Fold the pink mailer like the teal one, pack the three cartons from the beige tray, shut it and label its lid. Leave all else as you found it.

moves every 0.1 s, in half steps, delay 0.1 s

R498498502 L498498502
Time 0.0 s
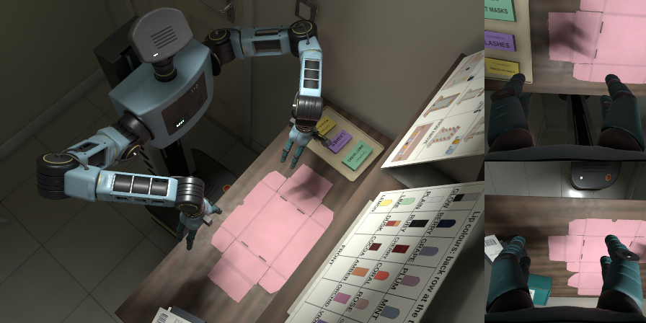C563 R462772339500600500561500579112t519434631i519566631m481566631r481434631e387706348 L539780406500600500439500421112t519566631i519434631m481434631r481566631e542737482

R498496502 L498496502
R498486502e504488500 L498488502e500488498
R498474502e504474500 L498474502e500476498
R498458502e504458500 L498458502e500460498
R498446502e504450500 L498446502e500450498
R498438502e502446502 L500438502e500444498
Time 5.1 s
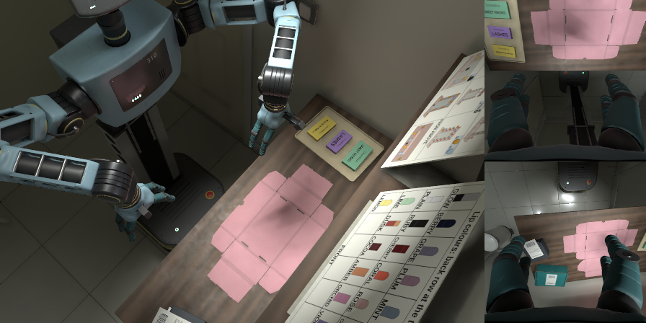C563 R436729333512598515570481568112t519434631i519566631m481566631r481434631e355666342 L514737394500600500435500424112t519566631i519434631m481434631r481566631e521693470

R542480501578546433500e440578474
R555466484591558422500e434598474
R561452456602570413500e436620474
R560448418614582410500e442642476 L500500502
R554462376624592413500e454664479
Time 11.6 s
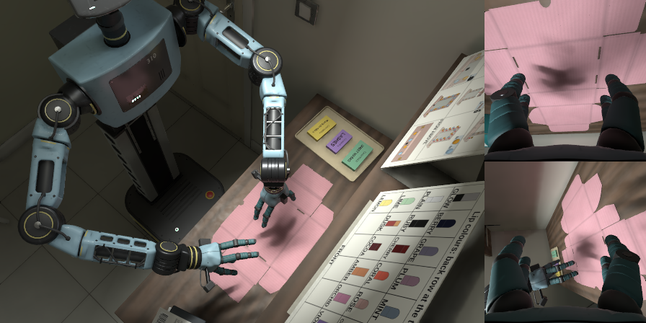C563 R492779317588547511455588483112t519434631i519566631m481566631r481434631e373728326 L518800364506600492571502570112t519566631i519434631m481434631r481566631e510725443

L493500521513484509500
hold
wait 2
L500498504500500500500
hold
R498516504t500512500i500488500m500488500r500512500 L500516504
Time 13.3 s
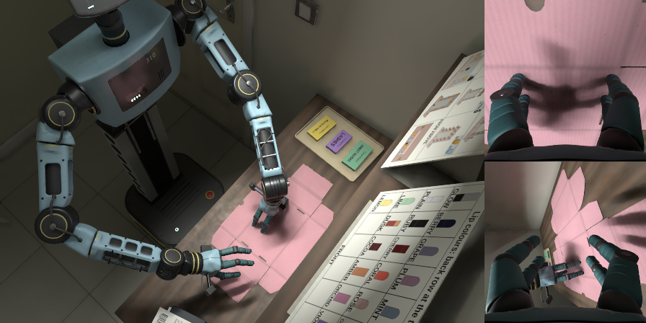C563 R492796318588547511455588483071t519456631i519542632m481542632r481457632e376741331 L517825367500600500564500577112t519567631i519434631m481434631r481567631e494738433

hold
hold
Lt500498501r500498501
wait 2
R506500500
hold
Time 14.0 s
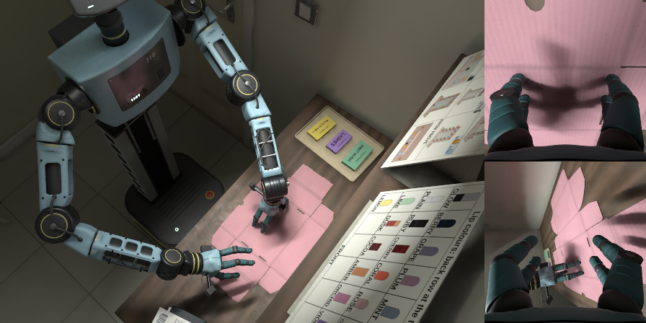C563 R492796317588547511455588483079t519452631i519548631m481548631r481452631e376741331 L517825367500600500564500577112t519567631i519434631m481434631r481567631e494738433

Lt500498501r500497501
Li500501501
Lt500497501
hold
L494514506m500501501
L479514517
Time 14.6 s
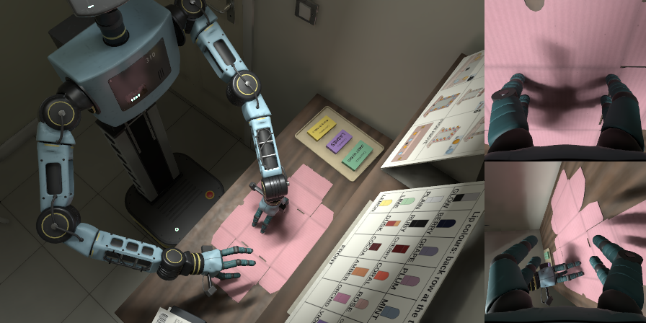C563 R492796317588547511455588483079t519452631i519548631m481548631r481452631e377742331 L517825367500600500564500577112t519566631i519433631m481433631r481566631e494738433

L458514531
L441514546i500502500
L432514555
L432514557i500503501m500503501r500497502
L432514555t501497501e527502538
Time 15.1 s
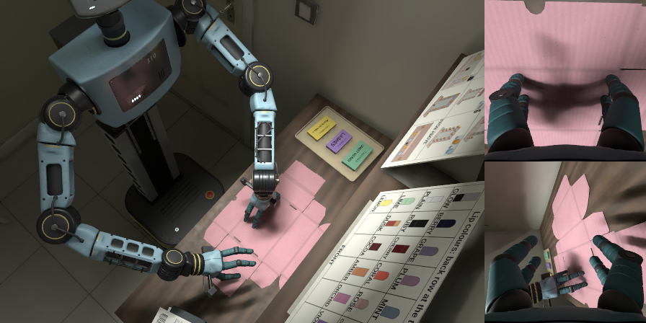C563 R493797317588547511455588483079t519452631i519548631m481548631r481452631e376741331 L508825373501600499564500577112t518566631i519433630m481433631r481566631e503738442

L433514553i500504501
L433514553i500504502m500503501r500497501
L433514553
L432514555i500504502m500504501
L434514555
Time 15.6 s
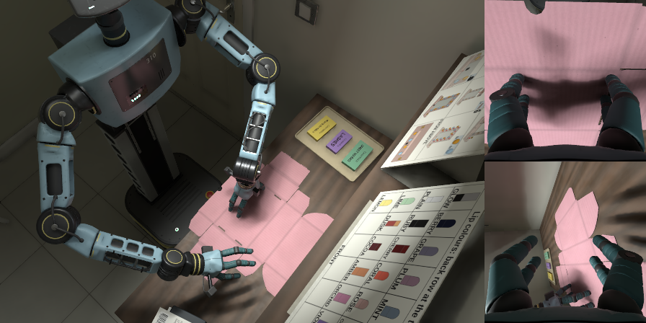C563 R493797317588547511455588483079t519452631i519548631m481548631r481452631e376741331 L495825382501600499564500577112t518566631i519433631m481433631r481566631e509738450

L434514555502502502500t501497502i500505502
L433514553
L437514550i500505502r500496501
L453514539e501508508
Lt502496501i500505502
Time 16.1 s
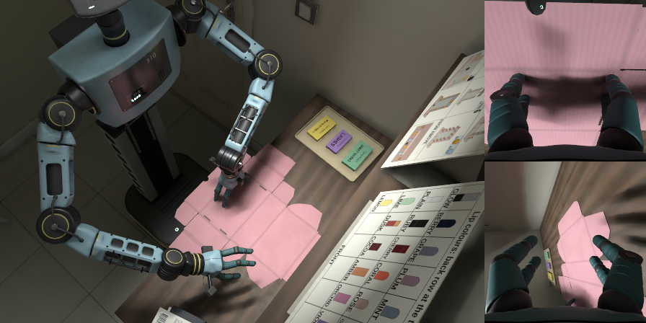C563 R493797317588547511455588483079t519452631i519548631m481548631r481452631e376741331 L482825391501600499565500576112t518567631i519433631m481434631r481567631e511739456

hold
Li500506502m500504502
Lt501496501
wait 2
R498528502 L495514508496500496500t501496502r500495502
R498560500 L495514508491500491500
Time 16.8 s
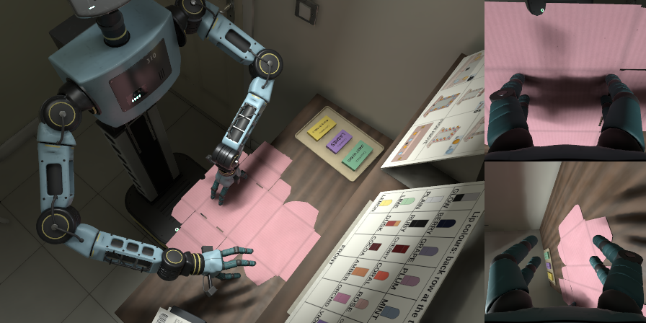C563 R493797317588547511455588483079t519452631i519548631m481548631r481452631e376741331 L481825393501600499565500576112t519566631i519433631m481433631r481567631e511739456

R498584502 L495514508487500485500m500505502
R498584502 L495514508487500483500
R498560502 L497514508485500483500
R502532502 L496514506487500485500t501495502i500506503
R526514504 L496514506489500489500t500495502r500495503
